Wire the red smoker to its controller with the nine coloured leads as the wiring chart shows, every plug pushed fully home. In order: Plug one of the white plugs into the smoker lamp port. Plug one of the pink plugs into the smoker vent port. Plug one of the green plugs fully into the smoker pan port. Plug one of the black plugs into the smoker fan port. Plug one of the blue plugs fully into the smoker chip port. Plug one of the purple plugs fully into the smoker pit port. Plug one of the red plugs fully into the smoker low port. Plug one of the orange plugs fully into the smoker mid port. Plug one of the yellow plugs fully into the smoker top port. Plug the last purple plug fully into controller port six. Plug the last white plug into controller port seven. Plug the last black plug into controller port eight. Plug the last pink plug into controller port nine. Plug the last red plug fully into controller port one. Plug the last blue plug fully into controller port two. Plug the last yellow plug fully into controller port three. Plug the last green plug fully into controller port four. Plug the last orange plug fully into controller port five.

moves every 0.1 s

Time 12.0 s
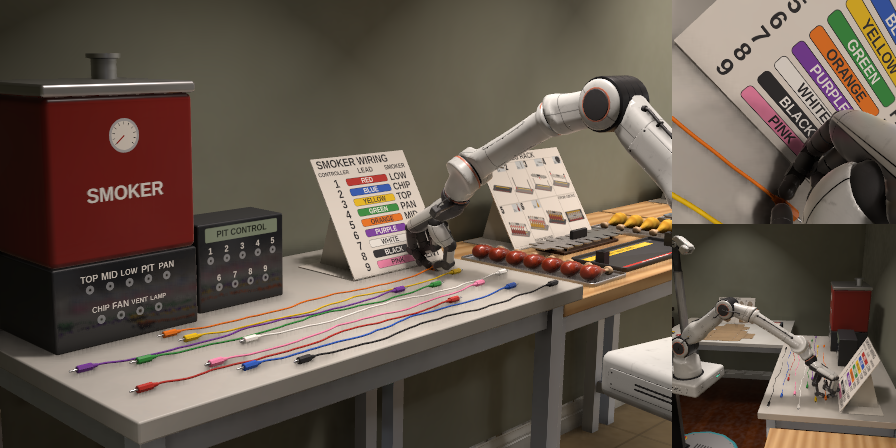C510 R559625794519597518432500573000t524550655i526578657m509564589r486561579l469559572e627522684

R510483507t501504498i501497498m500500501r499500500l500500501
R519487515r500500501
R527494522m500499502l501499501
R531498526i500496498r500500501l501499501
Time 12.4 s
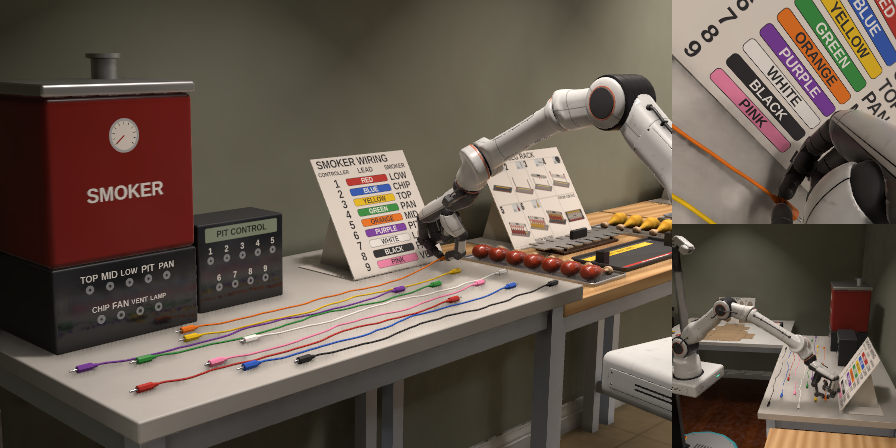C510 R568621802519597518432500573000t525550654i526578657m509563590r486561580l469559573e631521686

R531499525t500505498l501500500
R526502520t501506498i501495498m500501499r500501499
R518507513t501507497i501494497
R510510507t501508497i501493497
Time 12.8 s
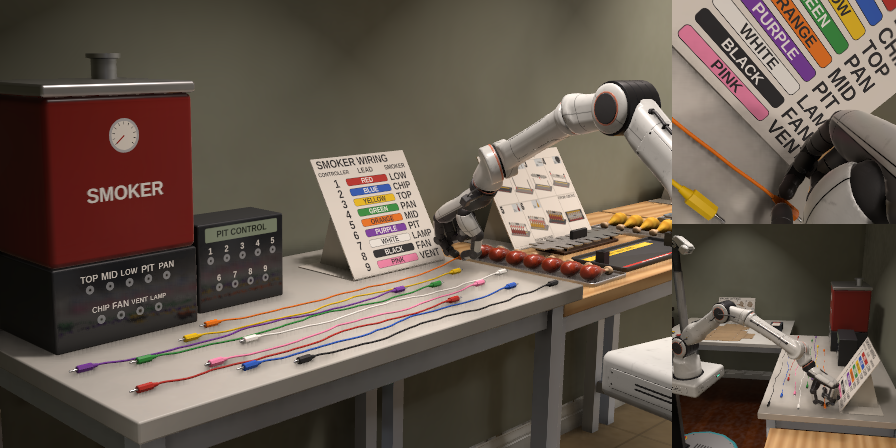C510 R577623810518597517432500573000t525551655i526578657m509564590r486561580l469559573e635524691

R505509502t501508496i501492496m500500499
R502507500t501506497i501494497r500500499l500500499
R500505499t501504498i501496498
R500502499m500500501r499500500l501500500
